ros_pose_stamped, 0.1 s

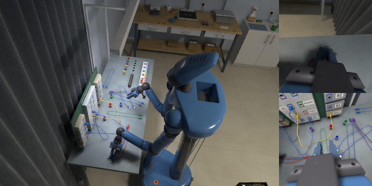R 467 -311 250, 71 1 -71, 1 -100 0, 26. L 507 223 50, 18 68 -71, 97 -25 0, 21. Base. Camera 240 1045 1686, 6 -70 -71, -99 -14 5
right_pose: {position: {x: 0.4672, y: -0.3107, z: 0.2501}, orientation: {x: -0.924, y: -0.002, z: -0.383, w: 0.003}}
right_gripper: {position: 0.0257}
left_pose: {position: {x: 0.5071, y: 0.2227, z: 0.0501}, orientation: {x: -0.731, y: -0.566, z: -0.302, w: 0.234}}
left_gripper: {position: 0.0207}
base: {forward: 0.0000, left: 0.0000, turn_left: 0.000}

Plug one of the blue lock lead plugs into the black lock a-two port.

right_pose: {position: {x: 0.4674, y: -0.3109, z: 0.2497}, orientation: {x: -0.924, y: -0.002, z: -0.383, w: 0.003}}
left_pose: {position: {x: 0.5075, y: 0.2250, z: 0.0299}, orientation: {x: -0.731, y: -0.566, z: -0.302, w: 0.234}}
base: {forward: 0.0001, left: 0.0000, turn_left: 0.000}
